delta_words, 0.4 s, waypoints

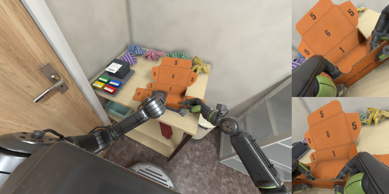R 192 498 336, -85 47 23, 26 1 97, 0, tips 15 35 124, 16 56 124, 7 45 62, -10 43 56, -22 42 51. L 85 507 357, 5 98 21, -28 22 -93, 0, tips 15 -42 123, 23 -53 126, 7 -53 124, -10 -43 56, -22 -41 51. Base. Camera 1335, 0 78 63, 100 0 0

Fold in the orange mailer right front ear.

R right 19 away 3 tipaway 0 open 8t501492500i499511501m500499503r500499502l500499502 L left 1 down 7 near 3 tipnear 1 cw 1t505464480i495522489m498517490r500500500l500500500 B500500501
